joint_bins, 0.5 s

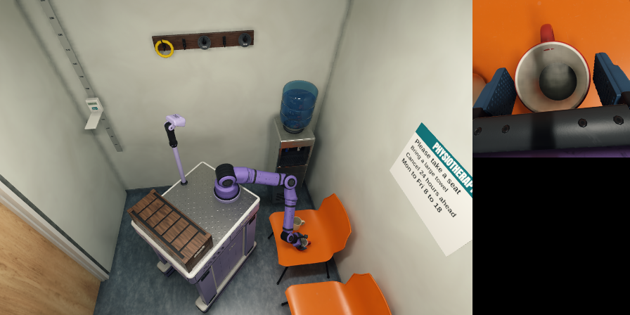R joints 39 106 -40 92 -15 -67 -134, 441 -637 548, 51 -52 -69, -71 -70 0, 94. Camera -532 -802 2479, 52 43 -74, 63 -78 -2

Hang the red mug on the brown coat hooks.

131 133 130 118 130 133 126 255
